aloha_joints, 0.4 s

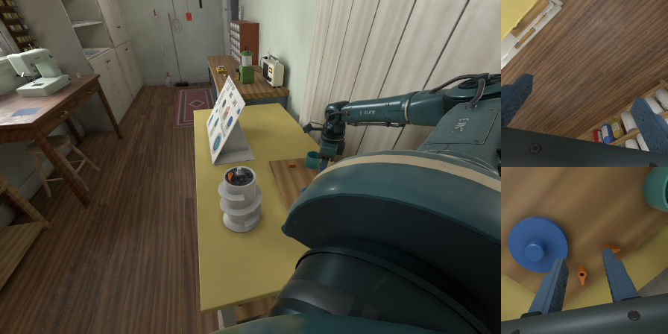R joints 51 105 -77 83 -77 66 -39, 253 -664 896, 0 0 -100, 27 -96 1, 39. L joints 157 8 -130 64 -24 105 -140, 409 81 1344, 0 0 -100, 0 100 0, 110. Torso joints 404. Base. Head -50 38. Camera 85 -66 1345, 51 -60 -62, -76 -64 0
[2.732, 0.145, -2.265, 1.121, -0.416, 1.829, -2.441, 1.00, 0.882, 1.827, -1.345, 1.443, -1.338, 1.152, -0.685, 0.36, 0.404, 0.000, 0.000, 0.000, -0.870, 0.663]

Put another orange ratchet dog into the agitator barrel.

[2.732, 0.145, -2.265, 1.121, -0.416, 1.830, -2.441, 1.00, 0.854, 1.756, -1.438, 1.232, -1.242, 1.077, -0.839, 0.36, 0.404, 0.000, 0.000, 0.000, -0.868, 0.663]
